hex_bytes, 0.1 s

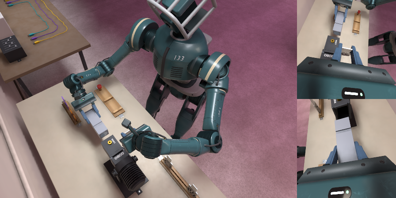R -275 873 545, 46 66 -60, -80 0 -61, 48. L -85 739 393, -45 68 58, 79 0 61, 27. Base. Camera 1008, 0 79 61, 100 0 0

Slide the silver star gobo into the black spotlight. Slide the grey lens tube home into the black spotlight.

83A8158418067F8800A7E800800800800800800FFF800800800
